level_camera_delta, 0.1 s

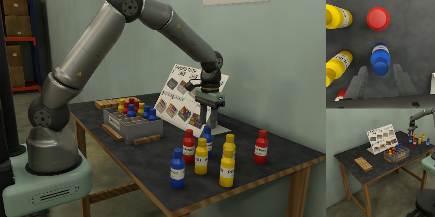R 168 348 997, 0 100 0, -52 0 85, 42. Base. Camera 482, 0 28 96, 100 -1 0

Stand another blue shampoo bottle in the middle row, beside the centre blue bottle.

R500516500500500500500 B500500500
